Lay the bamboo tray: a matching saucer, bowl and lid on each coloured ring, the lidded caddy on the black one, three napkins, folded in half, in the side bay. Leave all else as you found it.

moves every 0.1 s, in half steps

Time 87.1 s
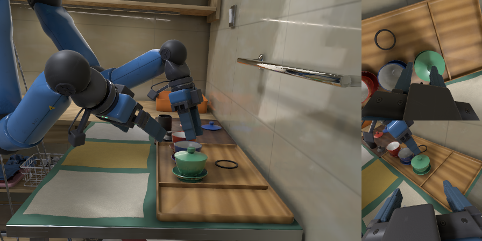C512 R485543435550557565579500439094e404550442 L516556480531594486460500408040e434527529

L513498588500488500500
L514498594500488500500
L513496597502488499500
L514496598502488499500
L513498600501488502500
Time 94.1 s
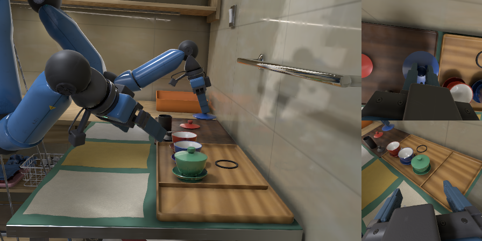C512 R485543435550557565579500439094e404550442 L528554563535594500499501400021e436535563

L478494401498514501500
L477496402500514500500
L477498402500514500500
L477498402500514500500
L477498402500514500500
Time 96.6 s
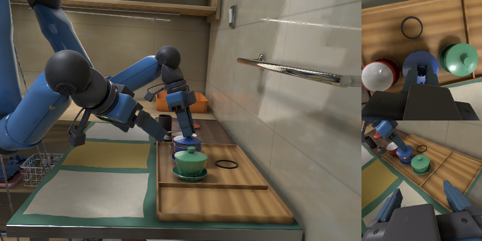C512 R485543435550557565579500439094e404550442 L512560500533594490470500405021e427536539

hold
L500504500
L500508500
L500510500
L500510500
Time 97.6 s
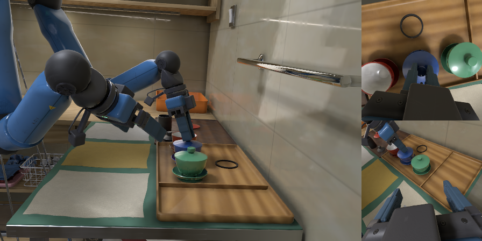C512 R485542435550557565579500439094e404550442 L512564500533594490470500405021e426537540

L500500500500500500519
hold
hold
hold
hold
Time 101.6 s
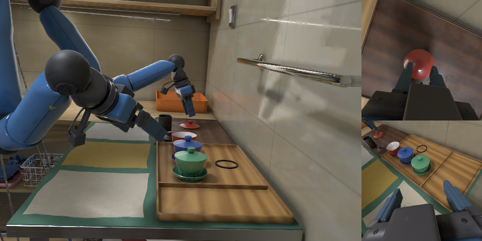C512 R485543435550557565579500439094e404550442 L516570617533594510528500404037e427538582

L502532508
L502524503
L503520501
L502516499
L502508499
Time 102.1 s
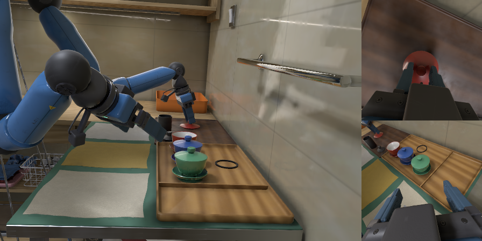C512 R485543435550557565579500439094e404550442 L517577619533594510528500404037e426539582

hold
hold
L500500500500500500496
hold
hold
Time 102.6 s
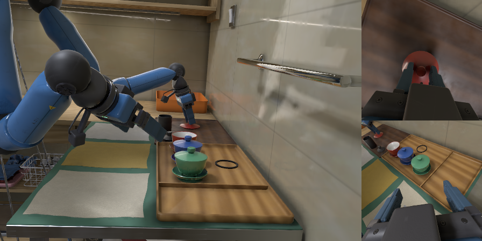C512 R485542435550557565579500439094e404550442 L517578618533594510528500404037e426539582

hold
L500498500500500500496
hold
L498498501500500500496
hold
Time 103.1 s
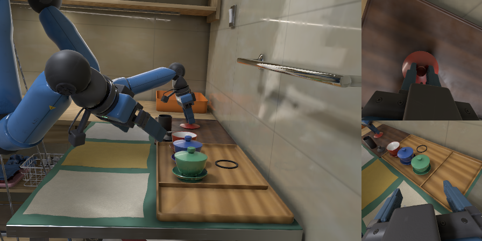C512 R485543435550557565579500439094e404550442 L517577619533594510528500404025e426539582

L500500500500500500496
hold
L500500500500500500496
hold
hold
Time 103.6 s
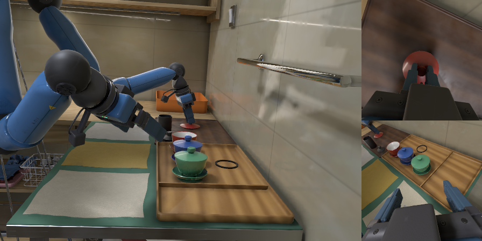C512 R485542435550557565579500439094e404550442 L517577619533594510528500404021e426539582

hold
L499488498
L498474497500500500506
L497460495
L496450493
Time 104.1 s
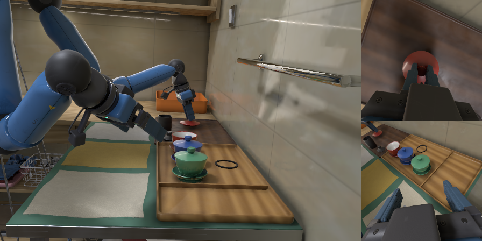C512 R485543435550557565579500439094e404550442 L517572618533594510528500404021e426539582

L496446486
L497448479
L496458463500504500500
L496468446500510500500
L495480426500512500500
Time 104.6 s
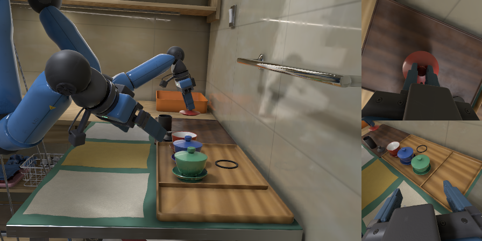C512 R485543435550557565579500439094e404550442 L516560609534594509525500403021e428538580

L493488411498514501500
L493492402498516501500
L494492401500516500500
L493492399500516500500
L493492399500516500500
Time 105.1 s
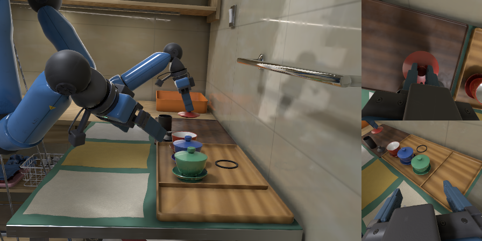C512 R485543435550557565579500439094e404550442 L514557583534594504510500401021e425541570

L493494399500516500500
L494492401498516501500
L493490399498518501500
L493490399500518500500
L494492401500516500500
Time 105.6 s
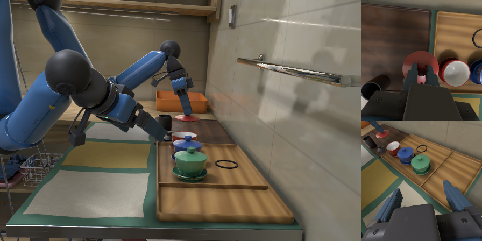C512 R485543435550557565579500439094e404550442 L512555555534594499494501400021e424542560

L496492407498514501500
L494494420497512499500
L494496431499512498500
L494502448500510500500
L496508463500506500500
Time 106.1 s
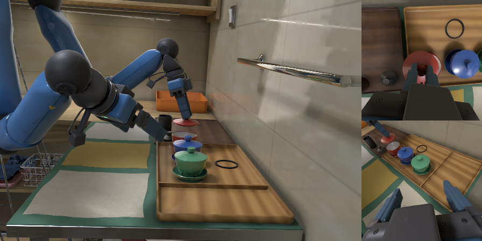C512 R485543435550557565579500439094e404550442 L510554534534594495483501401021e425541553

L497516476
L495520484
L496520489
L498516492
L498508497
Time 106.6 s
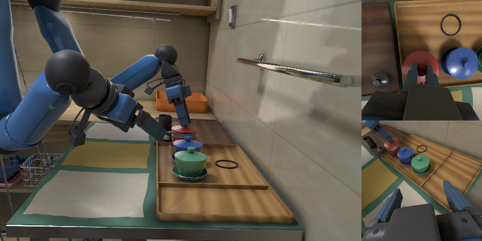C512 R485542435550557565579500439094e404550442 L510559529534594494482500402021e422542552

hold
hold
L501504502
L501508502
L498510501
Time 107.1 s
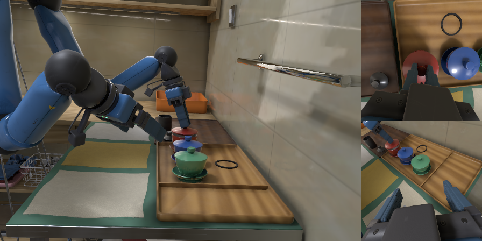C512 R485543435550557565579500439094e404550442 L510561529534594494482500402021e422543552

L498510501
L500510500
L500510500
hold
hold
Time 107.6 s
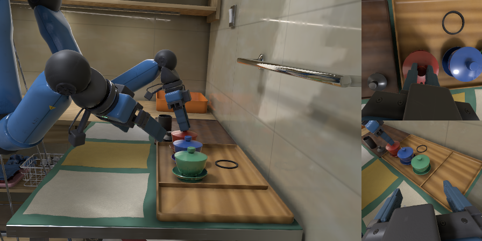C512 R485542435550557565579500439094e404550442 L510563529534594494482500402021e421543552

L500500500500500500519
hold
hold
hold
hold
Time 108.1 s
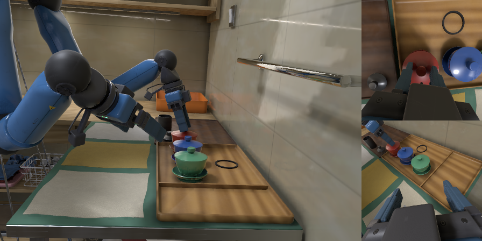C512 R485543435550557565579500439094e404550442 L510564529534594494482500402040e421543552

hold
hold
hold
L498488501
L498476504
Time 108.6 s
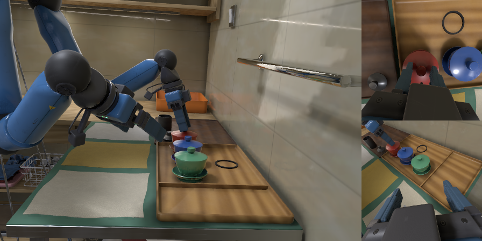C512 R485543435550557565579500439094e404550442 L510563529534594494482500402040e421543552

L495468508
L493468516500500500505
L487476533500496500500
L482486548499490498512
L477496563500486496500
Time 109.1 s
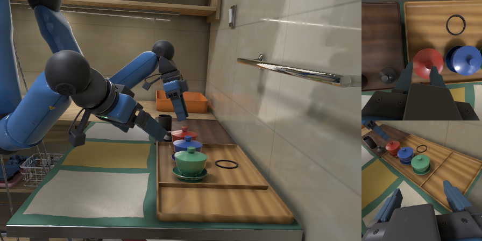C512 R485543435550557565579500439094e404550442 L507556536535594495486500401042e421543554

L474500574500484496516
L472502577501484497500
L473502579501486497506
L473502579501486495500
L473500579501484495507
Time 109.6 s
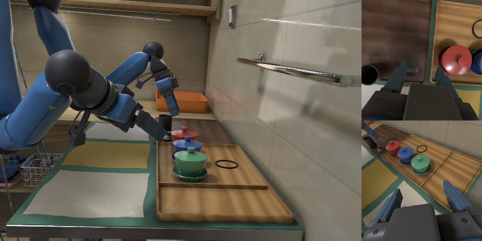C512 R485543435550557565579500439094e404550442 L499556558539592500500500400064e411548562

L473500579500484496500
L472502577500484496506
L474502574502484496500
L478502569502486496503
L482508560501490497500
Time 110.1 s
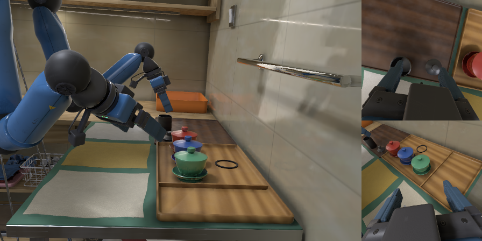C512 R485542435550557565579500439094e404550442 L492556579543590506515500401080e403550566

L486514548500492500500
L492518537
L496522533502498499500
L498520524
L498514515500500500500
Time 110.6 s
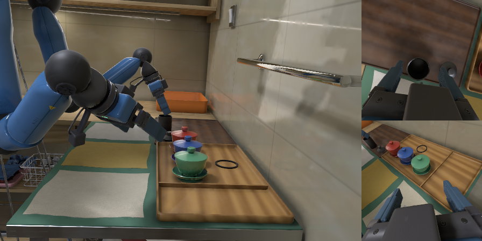C512 R485542435550557565579500439094e404550442 L490561589543590508518500402080e399551568

L498506508
hold
hold
hold
L502510499
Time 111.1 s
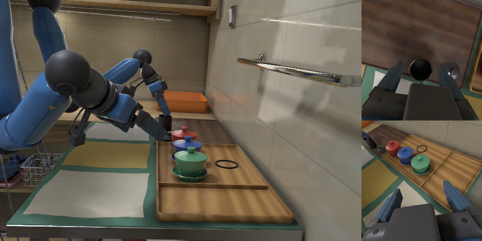C512 R485543435550557565579500439094e404550442 L490562590543590508518500402080e399551568

L503522501500500500497
L503528501
L503528501
L504530500
L505530501
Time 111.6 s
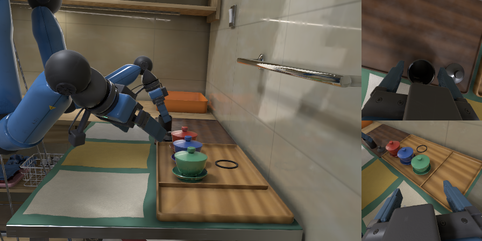C512 R485542435550557565579500439094e404550442 L491570590543590508518500402077e396552567

L503526501
L501518502
L500510500
hold
L500500500
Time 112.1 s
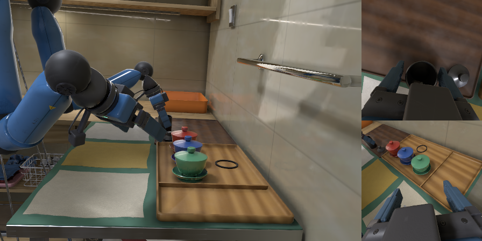C512 R485542435550557565579500439094e404550442 L492574590543590508518500402077e395552567

L500500500500500500496
hold
hold
hold
hold
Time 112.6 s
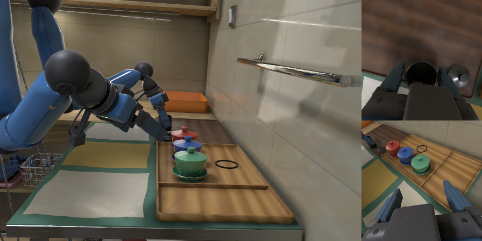C512 R485542435550557565579500439094e404550442 L492574590543590508518500402073e395552567

L500498500500500500496
hold
L500500500500500500496
hold
L500500500500500500496
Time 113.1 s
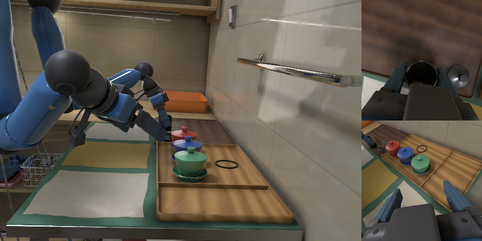C512 R485542435550557565579500439094e404550442 L492574590543590508518500402065e395552567

hold
L500498500500500500496
hold
L500500500500500500496
hold
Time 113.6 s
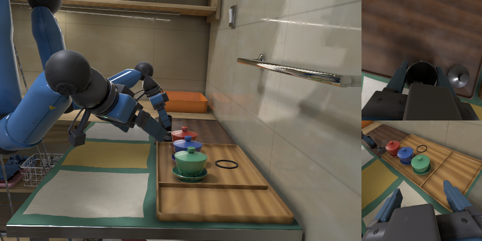C512 R485542435550557565579500439094e404550442 L492574590543590508518500402060e395552567

hold
L503488501
L505474501
L510462501500500500506
L515458498
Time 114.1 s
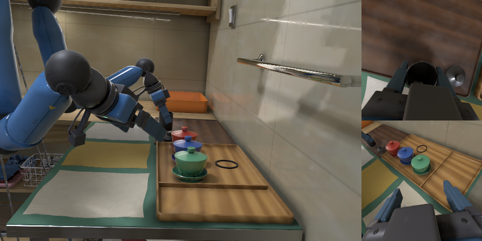C512 R485543435550557565579500439094e404550442 L493570590543590508518500402060e398551568

L524462490500502500500
L535468481500504500500
L550482470500508500500
L562492463500510500500
L568496457499512498500
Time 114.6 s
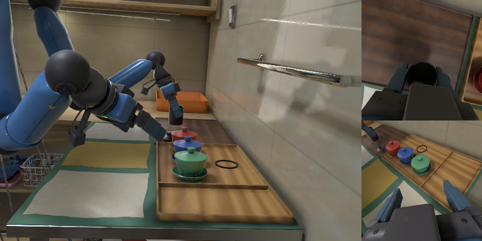C512 R485542435550557565579500439094e404550442 L505563584543590506513500401060e410548569

L571496455499512498500
L573498454500512500500
L572496453502512499500
L569496447501512497500
L566498442499514498500
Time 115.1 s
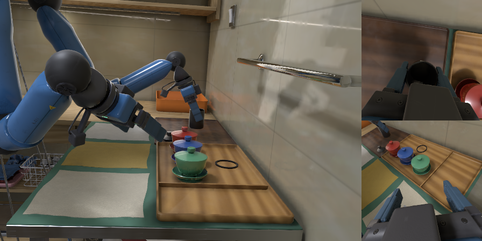C512 R485543435550557565579500439094e404550442 L525563571544590501501501400060e426541566

L560498436500514500500
L551498430500514500500
L541498424499514498500
L532498421499512498500
L523498417500512500500
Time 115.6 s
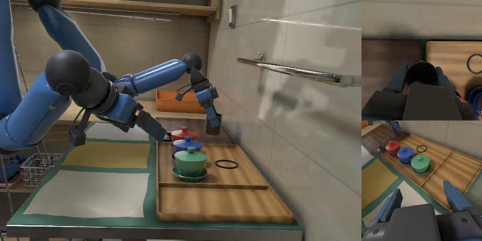C512 R485543435550557565579500439094e404550442 L538563551543590495488500401060e437534559

L514500415500512500500
L509500413499512498500
L509500413499514498500
L507500414500514500500
L507500414500512500500
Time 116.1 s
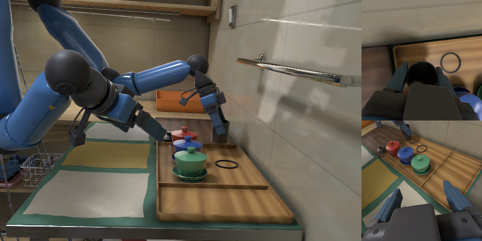C512 R485543435550557565579500439094e404550442 L541563527543590490476501403060e441529550

L506500417500510500500
L506500424498510501500
L505502439497510499500
L504508451499508498500
L503512466
